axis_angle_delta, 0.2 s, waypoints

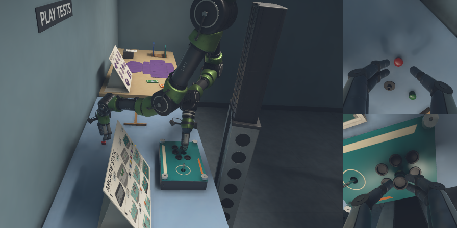R 127 35 106, -1 0 -100, 8 -100 0, 24, tips 0 -22 145, 12 20 146, -12 19 146. L 562 -13 49, 0 0 -100, 71 -71 0, 42, tips 0 30 145, 12 -29 146, -12 -29 146. Base. Camera 81 1106 820, 10 -88 -46, -98 -16 8

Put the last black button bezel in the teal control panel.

right position: 0.2 0.0 -1.6; rotation: 0.55 -0.82 0.16 0.1; gripper: 0.9; thumb: 0.0 1.2 -0.4; index: 0.0 -1.0 -0.4; middle: 0.0 -0.8 -0.2
left position: 0.0 0.0 0.0; gripper: 4.2; thumb: 0.0 0.0 0.0; index: 0.0 0.0 0.0; middle: 0.0 0.0 0.0
